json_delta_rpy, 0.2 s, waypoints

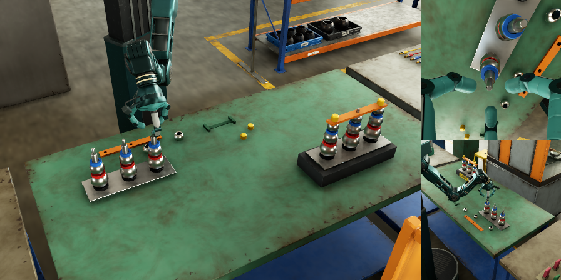R 345 -397 991, 1 0 -100, -85 52 -1, 45, tips 0 -31 136, 27 15 136, -27 15 136. Base. Camera 1148 -1167 1806, -47 63 -62, 80 60 0

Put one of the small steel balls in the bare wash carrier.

{"arm": {"position": {"x": -26.5, "y": 15.7, "z": 10.9}, "rotation": {"roll": 0.1, "pitch": 0.4, "yaw": 0.3}, "grip": 0.31, "thumb": {"thumb_x": 0.0, "thumb_y": 1.0, "thumb_z": -0.5}, "index": {"index_x": 0.5, "index_y": 0.4, "index_z": 0.1}, "middle": {"middle_x": -0.3, "middle_y": 0.3, "middle_z": -0.2}}, "base": {"forward": -0.1, "left": 0.0, "turn_left": 0.0}}
